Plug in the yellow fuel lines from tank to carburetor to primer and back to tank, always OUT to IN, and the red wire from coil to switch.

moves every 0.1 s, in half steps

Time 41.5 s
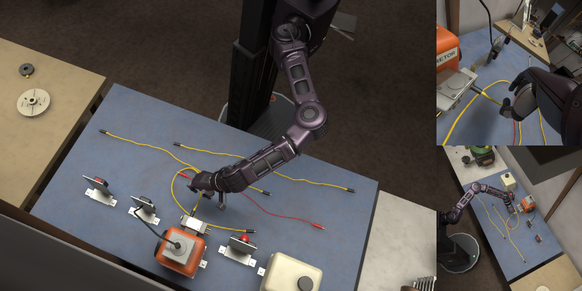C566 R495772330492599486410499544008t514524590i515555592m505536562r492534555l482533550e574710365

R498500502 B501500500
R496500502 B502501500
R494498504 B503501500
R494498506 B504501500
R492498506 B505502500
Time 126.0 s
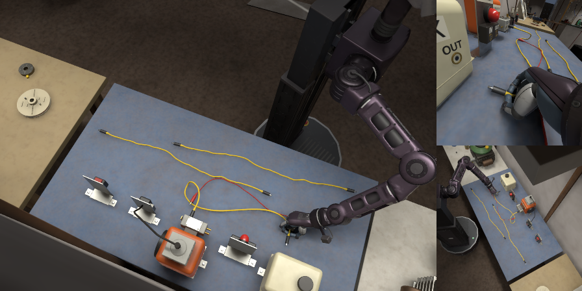C566 R570799303477588459412500548000t515532589i516548590m506538554r491534549l482535544e645715333

Ri501494497r500501499
hold
R500490500500498500500i501493497r500501499
R500476500502498500500
R498454500502498500500
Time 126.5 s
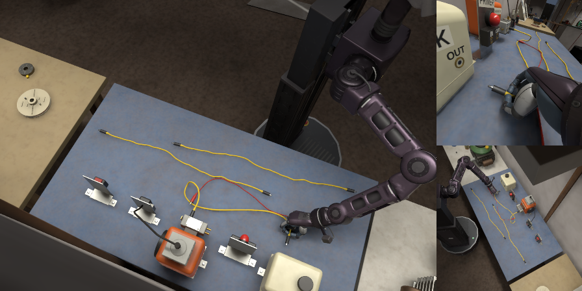C566 R570797302478589459412500547000t515532590i516547591m506538553r492535548l482535543e644713333

R498434498502496500500
R498432492504494498500
R497442486506492498500
R495464482508492498500
R495488478506490498500
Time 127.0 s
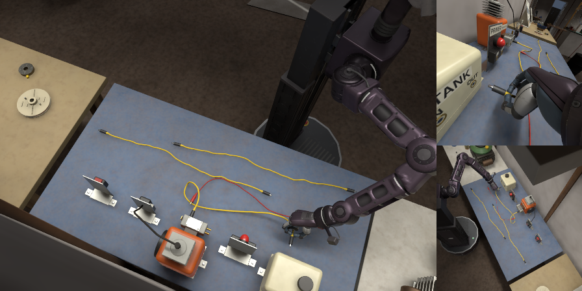C566 R569782299483591463409499541000t515532590i516547591m506538553r492535548l482535543e641698334

R495500482504492498500
hold
hold
hold
hold
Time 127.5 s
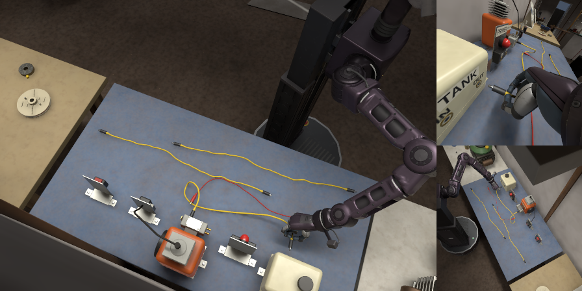C566 R569782297484592464408499539000t515532590i516547591m506538553r492535548l482535543e639698333

R498508494498502500500
R493516484496504500500
R491516482
R493508486
R495502490
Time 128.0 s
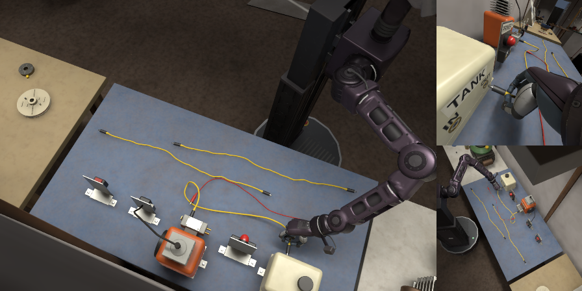C566 R567785293483591462409500540000t515532590i516547591m506538553r492535548l482535543e637701331

R498498494
R498498494
R498498494
R498498494
R500498494
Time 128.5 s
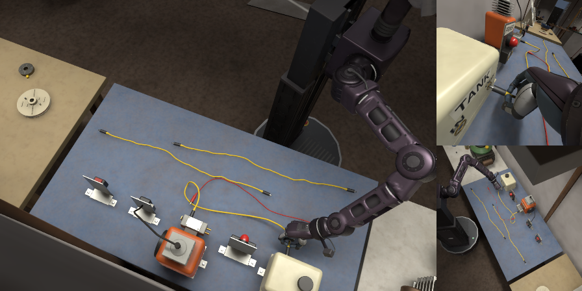C566 R566785291483591463409500540000t514532590i516547591m506538553r492535548l482535543e636702330

R500498492
R499500490
R499500490
R500498492
hold
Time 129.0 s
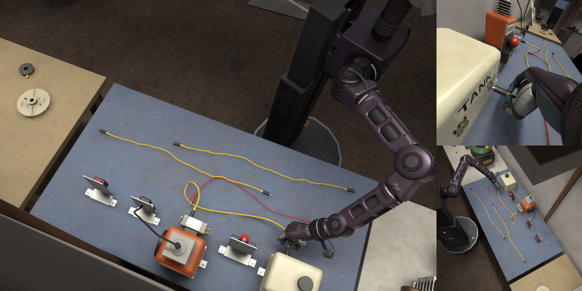C566 R566785291483591463409500541000t513532589i516548591m506538553r492535548l482535543e635703330

hold
hold
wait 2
R501498488t503511495i502489494r500501499
R501498484t503512494i502488493
R499498482
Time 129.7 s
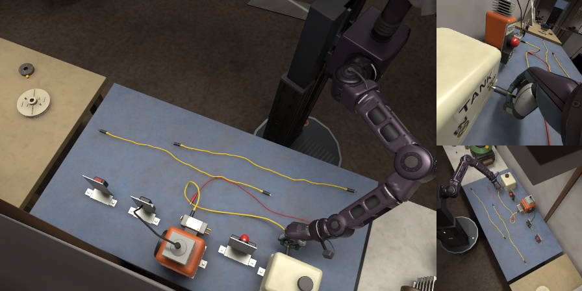C566 R566786291483591463409500541000t513533590i515548592m506538553r492536547l482535543e635703330

R499496478t504512493i503486491
R497498486500500500500
R498496492m500500499
hold
R500498498
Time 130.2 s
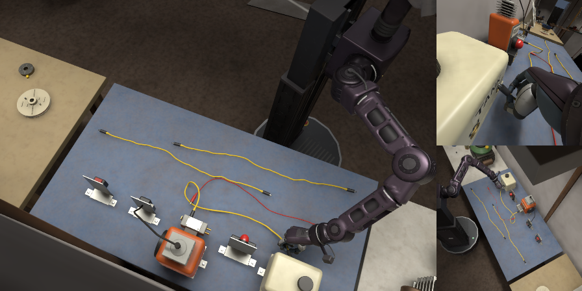C566 R566785287483591462409500541000t511533589i516547592m506538553r492536547l482535543e634703329

hold
hold
hold
R503498520t505511494i502488492
R508498538t505510495i502489493
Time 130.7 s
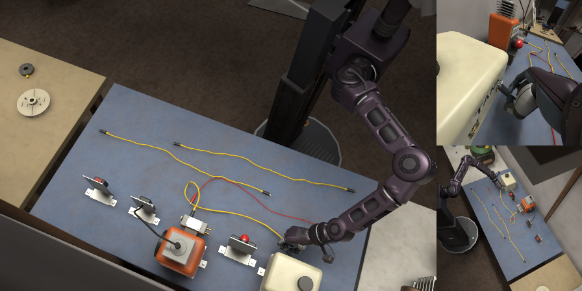C566 R566785288483591462409500540000t512533589i516547592m506538552r492536547l482535543e635703329

R510498535t504509496i501490494
R510496527
R509492523t503508496i500491495
R507488520
R505490514t503507496i496495497
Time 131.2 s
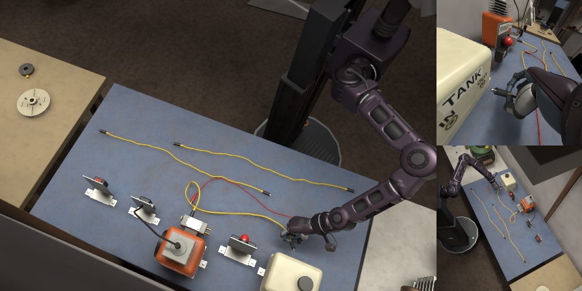C566 R568784295483591462409500540000t512533590i516546592m506538552r492536547l482535543e639700332

Ri501493496
hold
Rt503507497
hold
hold
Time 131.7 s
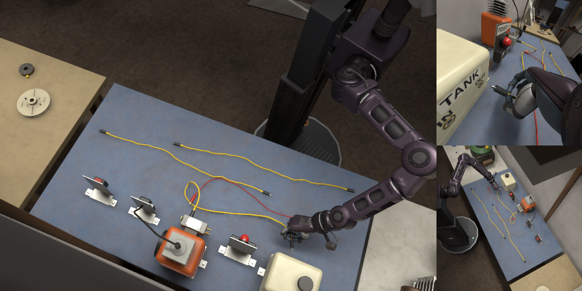C566 R568784296483591462409500541000t513533590i517547592m506538552r492536547l482535543e639699332

hold
R498500500506504498500
R498502496514506495500
R498504494518508493500
R496506494519508491500
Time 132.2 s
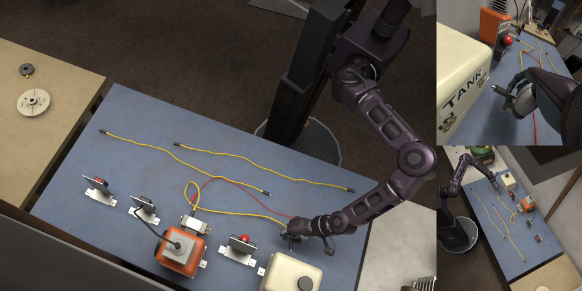C566 R568784295485594469410499543000t513533590i517547592m506538552r492536547l482535543e635699330

R496506496519508491500
R496504496518506493500
R495502490512504495500
R495502486506502498500
R495502488502502498500
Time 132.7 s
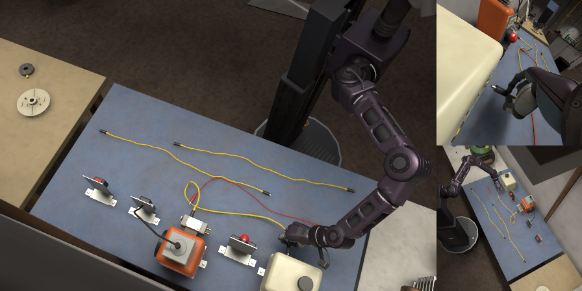C566 R567786293489598484413498548000t513533590i517547592m506538552r492536547l482535543e627700328

R496500492
R498500494
R498498496
R498498496
R500498494
